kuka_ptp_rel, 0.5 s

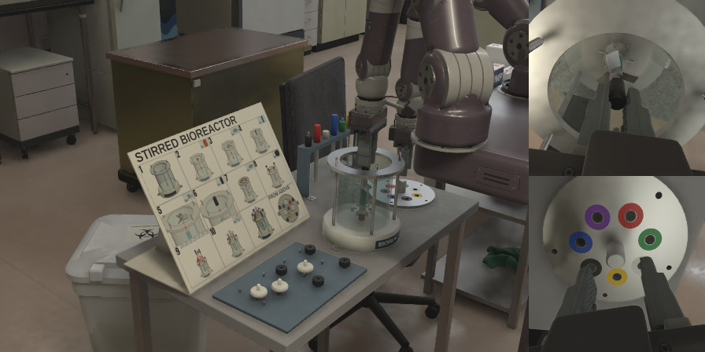R joints 16 51 31 94 -1 4 -33, 388 -285 80, 0 0 -100, 30 -95 0, 45. L joints -36 29 33 100 0 18 44, 347 -18 197, 0 0 -100, 14 -99 0, 16. Torso joints 840. Base. Camera -407 1241 782, 59 -70 -40, -76 -65 0

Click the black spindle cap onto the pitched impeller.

L: PTP_REL {A1 0.09, A2 1.98, A3 0.75, A4 -1.14, A5 0.02, A6 -1.60, A7 -0.11}
L: GRIP(9.4)
